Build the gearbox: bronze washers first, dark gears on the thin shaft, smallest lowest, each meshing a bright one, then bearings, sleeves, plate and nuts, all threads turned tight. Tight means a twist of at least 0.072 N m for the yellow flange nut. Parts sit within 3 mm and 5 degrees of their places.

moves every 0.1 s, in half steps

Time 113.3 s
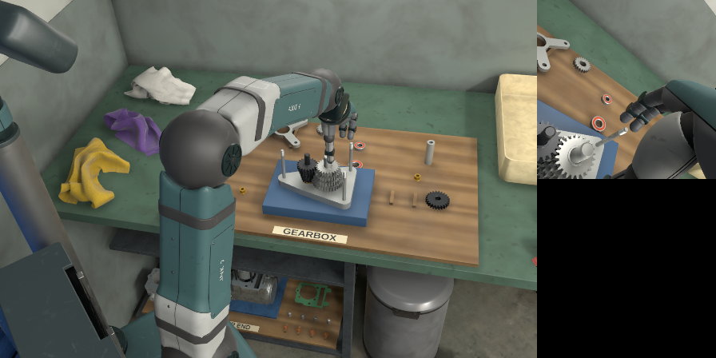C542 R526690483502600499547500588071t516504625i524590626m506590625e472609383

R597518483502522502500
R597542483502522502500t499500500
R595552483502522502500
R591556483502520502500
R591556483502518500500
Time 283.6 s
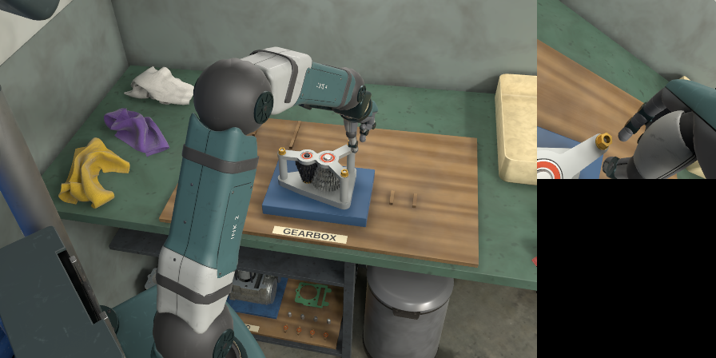C542 R535695491500600500553500585013t516527624i515566625m506543574e482601398

R490502541500494500500
R470502528500492500500
R458500504
R457500480502496500500t508507500
R476500463500500500500t505507500
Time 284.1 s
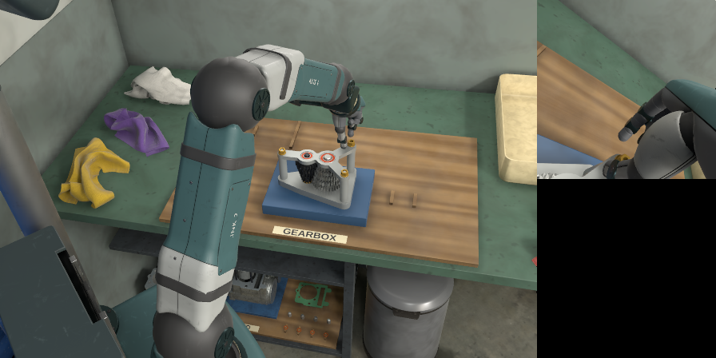C542 R528695495500600500548500588014t515526624i515566625m506543574e480601399

R503498454500504500500t501502500
R526500469500508500500
R542502492500508500500t499499500
R545502513t499499500i499493499
R528500538
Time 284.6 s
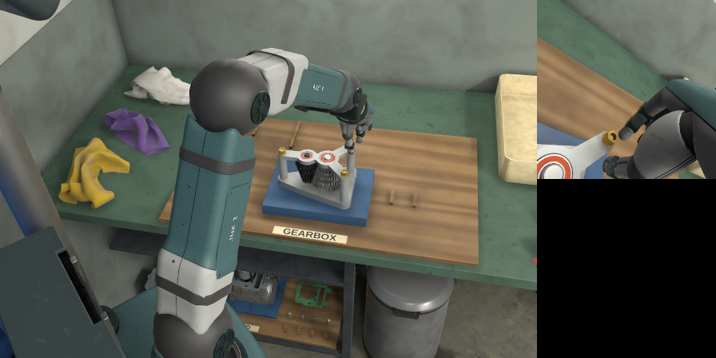C542 R534695490500600501552499585012t516528624i515567626m506543574e482600397

R500502544498496500500i500499500
R476500533500492500500
R461498510500492500500
R457500484t508506500
R472500464t507508500
